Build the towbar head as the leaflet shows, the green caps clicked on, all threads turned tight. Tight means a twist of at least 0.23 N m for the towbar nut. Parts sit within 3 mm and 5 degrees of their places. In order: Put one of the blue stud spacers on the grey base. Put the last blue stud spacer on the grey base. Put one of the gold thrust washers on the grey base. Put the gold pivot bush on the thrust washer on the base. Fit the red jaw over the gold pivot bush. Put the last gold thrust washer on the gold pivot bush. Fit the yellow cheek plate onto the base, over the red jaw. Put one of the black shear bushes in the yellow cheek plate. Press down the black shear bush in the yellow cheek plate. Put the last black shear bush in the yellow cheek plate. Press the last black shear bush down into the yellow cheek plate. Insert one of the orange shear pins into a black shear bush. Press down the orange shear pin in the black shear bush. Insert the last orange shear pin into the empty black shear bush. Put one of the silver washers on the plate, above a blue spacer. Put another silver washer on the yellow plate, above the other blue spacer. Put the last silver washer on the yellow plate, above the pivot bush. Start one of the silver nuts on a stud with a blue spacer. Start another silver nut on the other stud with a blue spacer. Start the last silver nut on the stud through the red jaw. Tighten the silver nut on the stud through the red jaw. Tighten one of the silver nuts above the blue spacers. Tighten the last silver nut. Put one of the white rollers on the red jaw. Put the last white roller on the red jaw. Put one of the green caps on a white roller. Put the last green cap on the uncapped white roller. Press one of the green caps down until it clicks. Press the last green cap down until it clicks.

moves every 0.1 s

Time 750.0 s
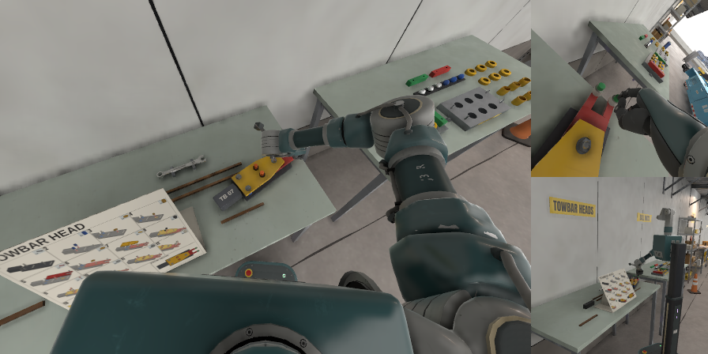C563 R530665361502600502580497560000t533578594i529603623m505540564r490538559l478538554e570572314 E504562

R498493497i498484503
R498491500i500505499
R494489506i501516496
R489489513i501517496
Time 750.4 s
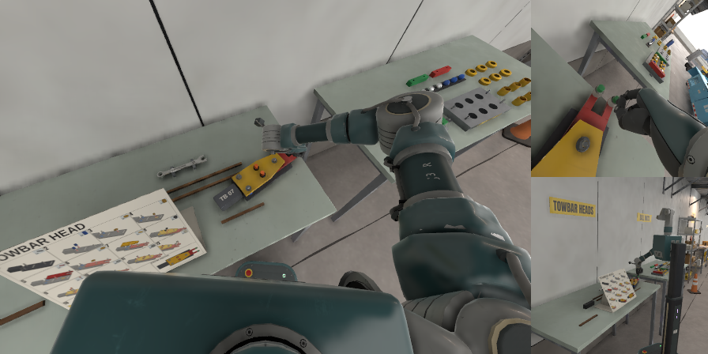C563 R529662362500600500580500560000t533578594i528597625m505540564r490538559l478538554e571570314 E504562

R484490519i501512497
R482492522
R485498517i501503499
R491505510
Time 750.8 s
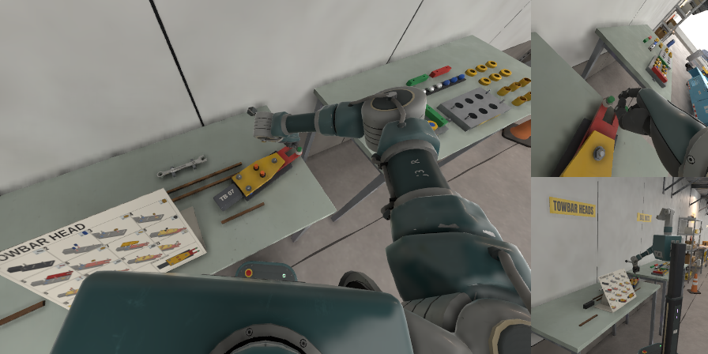C563 R523659370500600500580500560000t533578594i529609622m505540564r490538559l478538554e564570316 E504562

R496506503
hold
R500500499
hold
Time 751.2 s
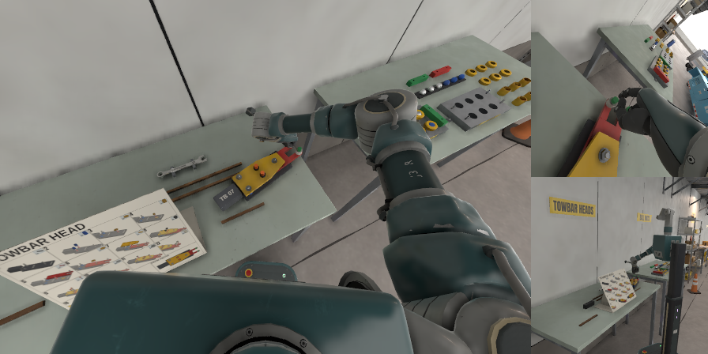C563 R522661371500600500580500560000t533578594i529610621m505540564r490538559l478538554e562571316 E504562

hold
hold
R498504499
R497508498
R498508498
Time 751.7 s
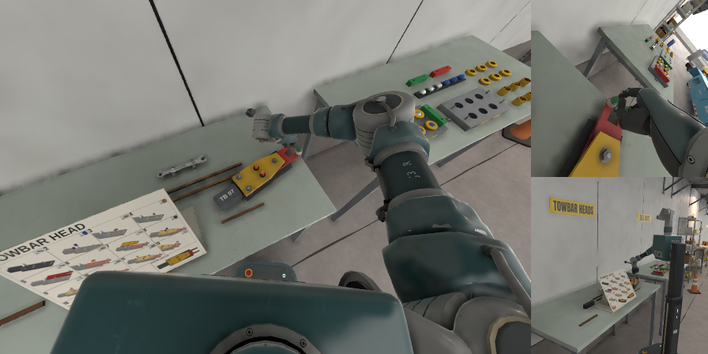C563 R522663371500600500580500560000t533578594i529610621m505540564r490538559l478538554e562572316 E504562

R499506498
R498506498
R497506497
R497507496
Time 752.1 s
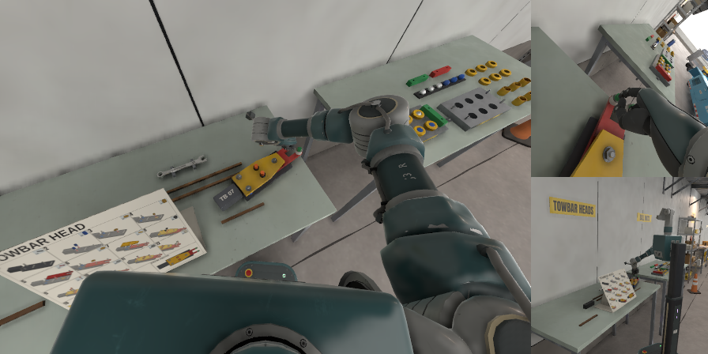C563 R522665371500600500580500560000t533578594i529611621m505540564r490538559l478538554e561574316 E504562

R497508495
R497510495i499498501
R498512496
R498514495
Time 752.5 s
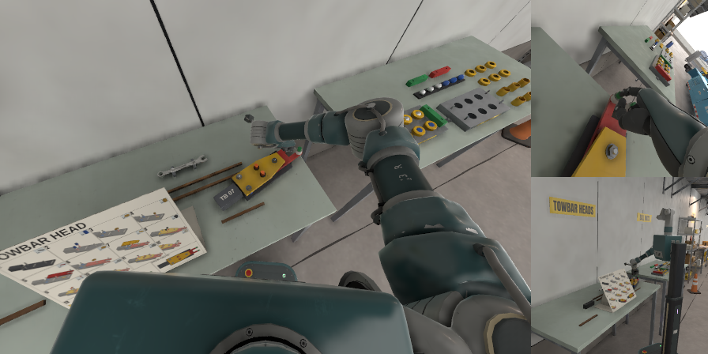C563 R521667371501600502580498560000t533578594i529616619m505540564r490538559l478538554e559576316 E504562

R499516494
R499516494i499490505
R500517495i499487506
R500516496
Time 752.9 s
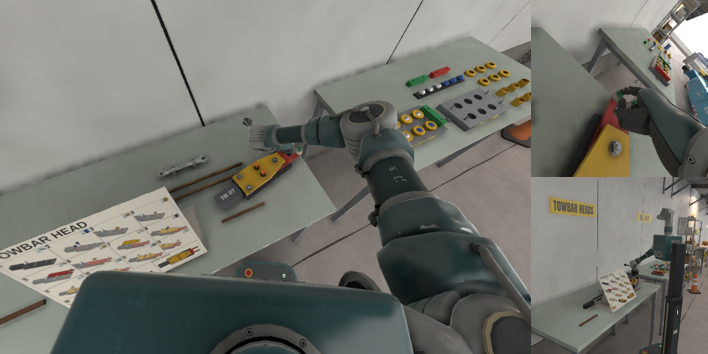C563 R520669371503600505580495560000t533578594i529622616m505540564r490538559l478538554e558577317 E504562

R501515496i499484507
Ri499482508
Ri499481508
R502513496i499479509
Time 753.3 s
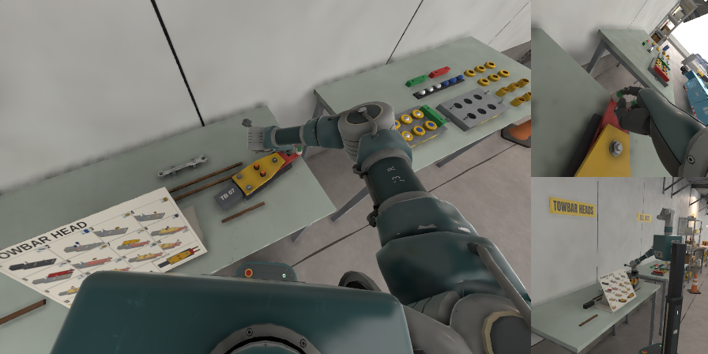C563 R520669371504600506580493560000t533578594i530621616m505540564r490538559l478538554e557578317 E504562

R503508498i499477509
R504502500i498476509
R504498502i498479507
R502495501i497478506
